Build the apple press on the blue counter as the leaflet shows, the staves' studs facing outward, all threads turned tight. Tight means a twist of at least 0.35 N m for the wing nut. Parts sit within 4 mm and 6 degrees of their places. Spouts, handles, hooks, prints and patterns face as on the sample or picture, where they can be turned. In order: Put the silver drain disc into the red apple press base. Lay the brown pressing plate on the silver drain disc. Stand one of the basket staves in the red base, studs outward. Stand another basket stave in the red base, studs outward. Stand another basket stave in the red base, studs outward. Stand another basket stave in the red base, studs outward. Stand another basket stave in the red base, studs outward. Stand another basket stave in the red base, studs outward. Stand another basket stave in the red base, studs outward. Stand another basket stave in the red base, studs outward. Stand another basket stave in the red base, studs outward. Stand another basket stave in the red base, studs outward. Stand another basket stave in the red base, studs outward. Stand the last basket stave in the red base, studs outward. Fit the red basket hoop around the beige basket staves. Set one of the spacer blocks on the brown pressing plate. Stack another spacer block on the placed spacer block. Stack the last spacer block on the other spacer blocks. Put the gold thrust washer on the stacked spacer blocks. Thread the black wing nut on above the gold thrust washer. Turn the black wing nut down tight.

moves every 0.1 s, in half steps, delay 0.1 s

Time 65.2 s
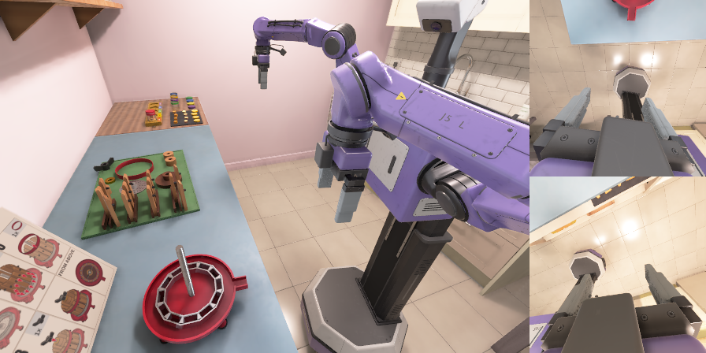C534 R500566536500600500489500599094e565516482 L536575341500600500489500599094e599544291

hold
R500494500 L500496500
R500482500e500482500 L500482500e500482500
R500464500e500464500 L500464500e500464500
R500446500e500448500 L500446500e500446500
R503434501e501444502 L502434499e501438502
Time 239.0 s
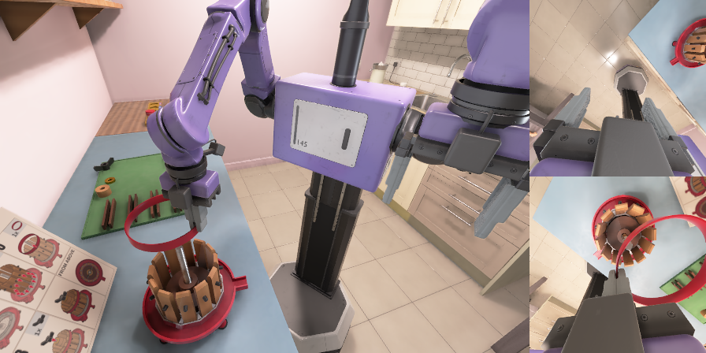C534 R471593335501600501404500527004e489498404 L557553309500600500419500559094e636521322

R537586447e481556442
R519578473498502501500
R507550492
R501524502499502503500
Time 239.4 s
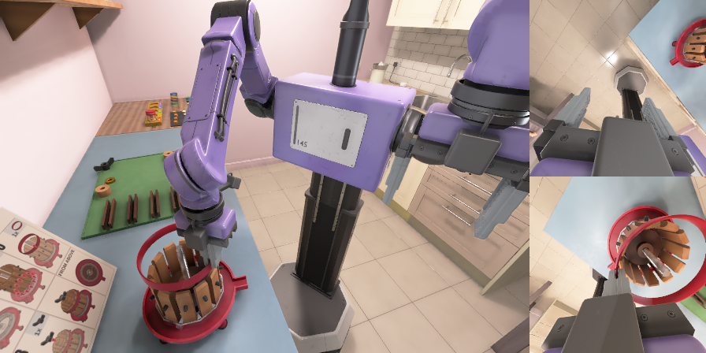C534 R477606325501600500404501529004e486507396 L556553308500600500419500559094e636521322

hold
hold
hold
hold
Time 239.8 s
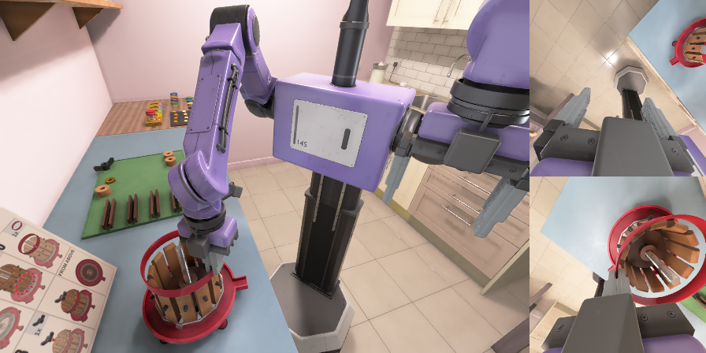C534 R477608326501600500404501530004e486507396 L556553309500600500419500559094e636521322

R498496501502500503500e494500501
Re475504505
Re458508507
Re449510511
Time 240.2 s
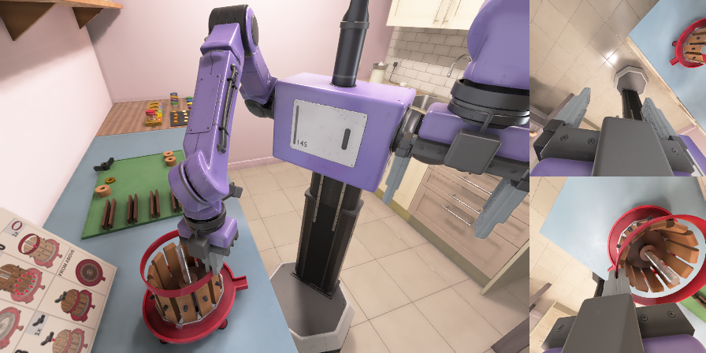C534 R477608326500600500404500530004e485507396 L556553309500600500419500559094e636521322

R504500500502500508500e467512503
R512508498505500518500e505510488
R516518496508500526500
R516528496508500530500
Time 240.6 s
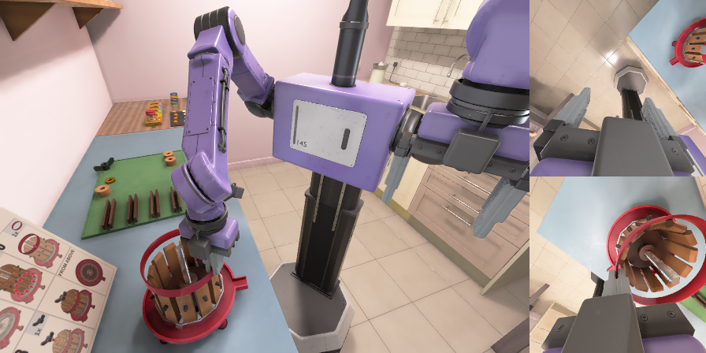C534 R477608326498600501405497530004e478509396 L556553309500600500419500559094e636521322

R508530498507500524500e534518474
R501524502e507516484
R490514503
R485508506
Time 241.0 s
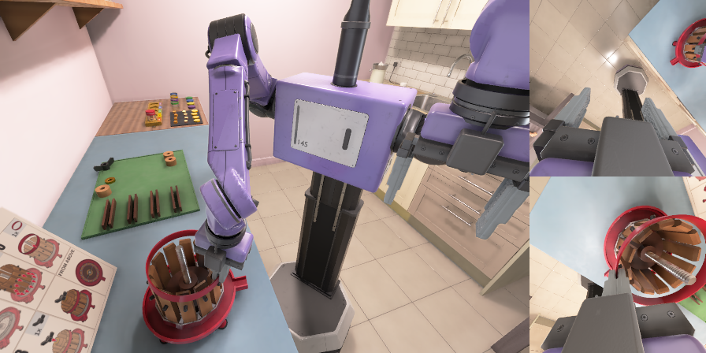C534 R480613325484599505406484529004e484512392 L557553308500600500419500559094e636521322

R485506506497500495500
R491506505494500485500
R497512502493500479500
R499518503494500478500
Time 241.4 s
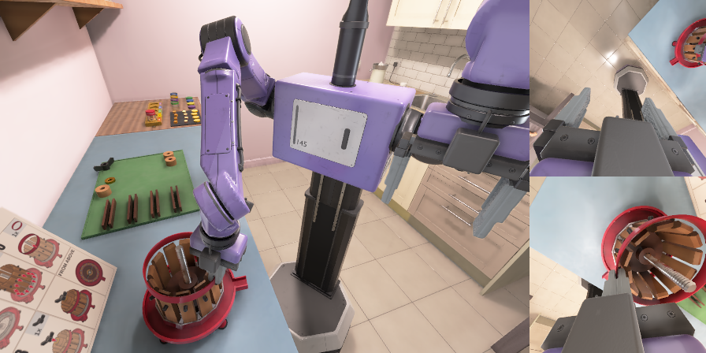C534 R477615325490599503405489529004e478513393 L557553309500600500419500559094e636521322

R499520503496500484500
hold
R497508502501500497500
R497502502
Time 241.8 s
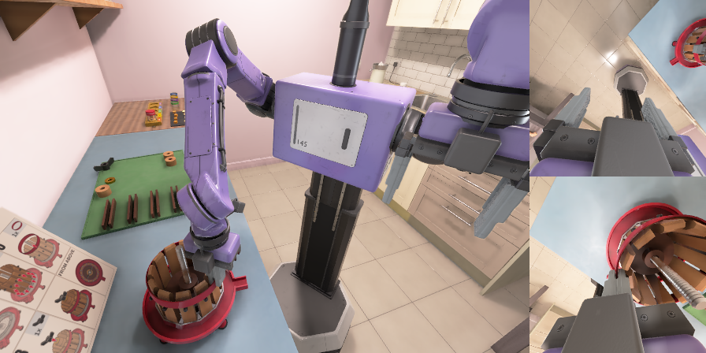C534 R478618325500600500404500529004e473515394 L556553309500600500419500559094e636521322

hold
hold
R498502501500500500510
R498502501500500500504
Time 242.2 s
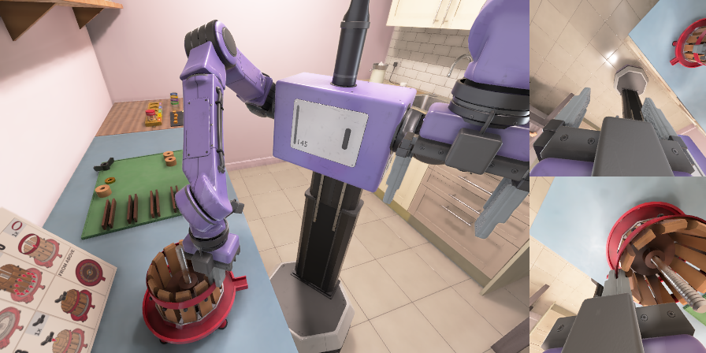C534 R478618325500600500404500529004e473515394 L557553309500600500419500559094e636521322

hold
hold
hold
hold
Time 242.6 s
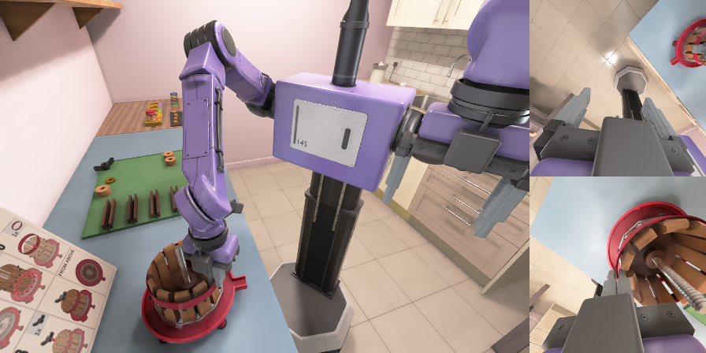C534 R477618326501600500404501529006e473515394 L556553309500600500419500559094e636521322

hold
hold
R498496501
R501472502
R501440502500498500500
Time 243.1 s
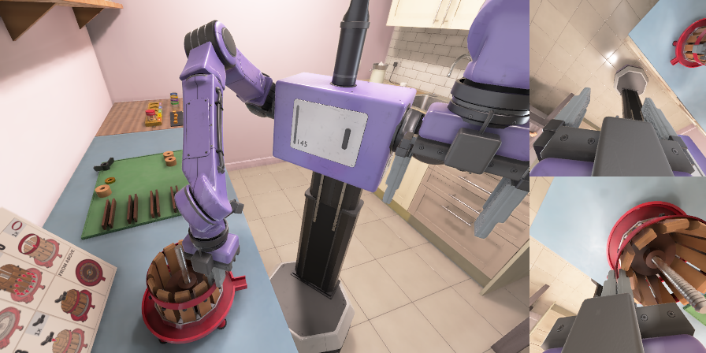C534 R477618326501600500404500529006e473515394 L556553309500600500419500559094e636521322

R497400504502488499500
R489378513504476500500
R471374530508466498500
R450386549509460500540e460464568
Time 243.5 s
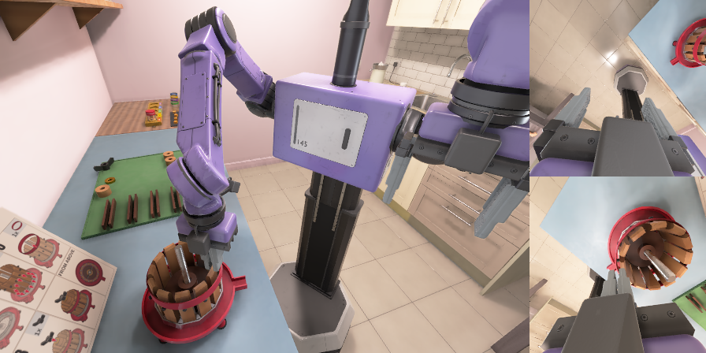C534 R476600327501600502402500519007e472507401 L557553309500600500419500559094e636521322

R425420570509458500540
R406454585509458500540
R393490595509458500534
R390514599509458500500
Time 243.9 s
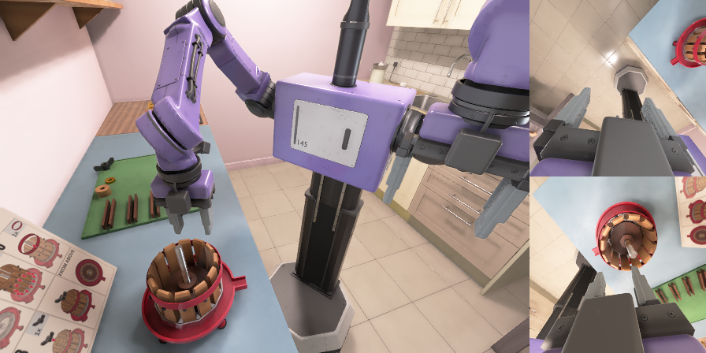C534 R462589339500600506400500496074e463504414 L556553309500600500419500559094e636521322

R390530599510458501500
R392536598510458501500e435522571
R393540595511458503500e438526569
R393542595509456504500e440532573
